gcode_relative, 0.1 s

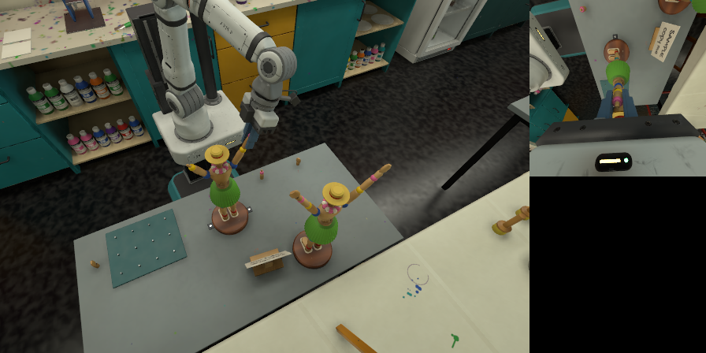R 470 51 1112, -2 -36 -93, 100 -7 0, 16. Base. Camera 924 -171 1662, -49 30 -82, 51 86 1

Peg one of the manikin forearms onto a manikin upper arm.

G91 G1 X0.0 Y0.0 Z0.0 A0.0 B0.0 C0.0 S0.0
